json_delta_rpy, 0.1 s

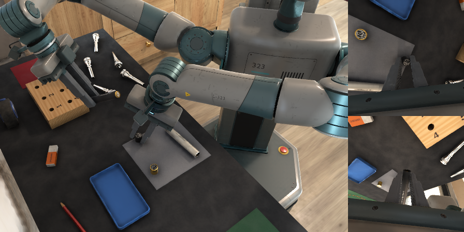R 309 -497 111, 4 49 -87, -100 7 0, 19. L 344 -366 25, -7 -33 -94, -19 -92 34, 22. Camera 873 -203 738, -65 -8 -75, -15 99 2

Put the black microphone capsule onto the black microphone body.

{"right": {"grip": 0.00}, "left": {"position": {"x": 0.0, "y": 0.3, "z": 6.1}, "rotation": {"roll": 0.1, "pitch": 0.0, "yaw": 0.0}, "grip": 0.09}}
